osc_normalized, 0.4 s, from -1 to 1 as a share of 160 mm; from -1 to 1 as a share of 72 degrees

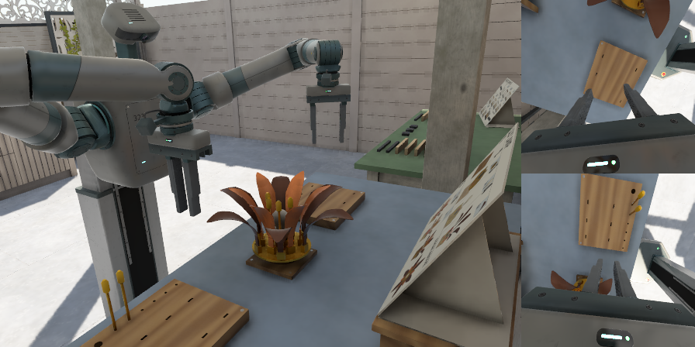R 480 -245 238, 1 1 -100, -100 0 -1, 26. L 536 327 246, 0 0 -100, -87 -50 0, 73. Base. Camera 1031 -770 578, -53 77 -34, 83 55 -5

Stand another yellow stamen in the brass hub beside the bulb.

[-0.255, -0.576, -0.192, -0.001, -0.003, 0.000, 0.59, 0.000, -0.002, 0.001, 0.000, 0.000, 0.000, -0.14, 0.000, 0.000, 0.000]
